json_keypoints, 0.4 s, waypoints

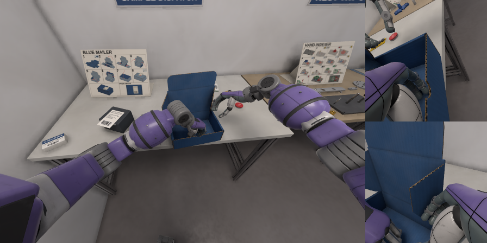R 586 -55 988, -36 43 -83, 76 64 0, 39, tips 15 19 124, 21 73 125, 4 75 126, -12 75 122. L 491 29 881, -7 7 -99, -73 68 10, 58, tips 15 -11 124, 21 -85 125, 4 -83 125, -13 -83 122. Base. Head 12 47. Camera 130 17 1382, 67 14 -73, 21 -98 0
{"right": {"points": [629.1, -105.9, 1087.4, 563.4, -73.9, 987.7, 608.7, -35.7, 987.7], "thumb": [14.7, 19.4, 124.1], "index": [21.3, 72.7, 125.5], "middle": [3.8, 74.7, 125.7], "ring": [-12.2, 75.3, 121.8]}, "left": {"points": [499.9, 20.5, 1000.3, 462.8, 55.2, 884.8, 519.4, 2.3, 877.0], "thumb": [14.7, -11.0, 124.2], "index": [21.3, -85.1, 125.2], "middle": [3.9, -82.6, 125.3], "ring": [-12.5, -83.3, 121.9]}, "base": [0.0, 0.0, 0.000], "head": [0.211, 0.822]}

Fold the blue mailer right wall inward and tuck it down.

{"right": {"points": [618.1, -129.3, 1097.0, 553.4, -103.9, 993.5, 605.1, -60.7, 993.7], "thumb": [14.7, 14.4, 124.6], "index": [21.1, 81.7, 125.4], "middle": [3.8, 79.2, 125.1], "ring": [-12.2, 79.9, 121.8]}, "left": {"points": [500.7, 19.5, 985.9, 458.1, 59.0, 873.1, 517.7, 3.3, 861.2], "thumb": [15.0, -10.9, 124.1], "index": [21.3, -92.0, 125.3], "middle": [4.9, -84.6, 126.4], "ring": [-12.6, -83.1, 121.9]}, "base": [-0.1, 0.0, 0.000]}
